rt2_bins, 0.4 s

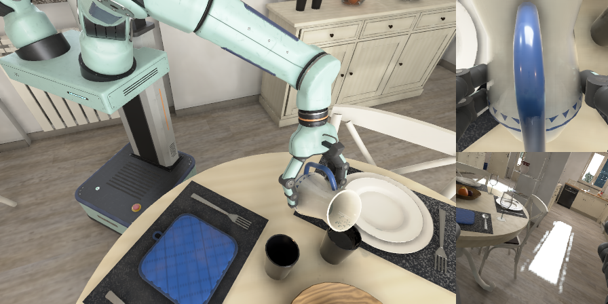R 469 -19 359, 42 90 -7, 87 -39 29, 152, tips 0 -92 177, 15 90 178, -15 90 178. L 174 894 115, 23 28 -93, 78 -63 0, 93, tips 0 60 176, 15 -52 178, -15 -57 178. Camera 592 874 620, -63 -32 -71, -45 89 0

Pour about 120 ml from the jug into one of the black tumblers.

0 128 128 128 128 128 128 0 128 128 128 128 128 128 128 128 128 128 128 128 128 128 128 125 128 128 128 128 128 128 128 128 128
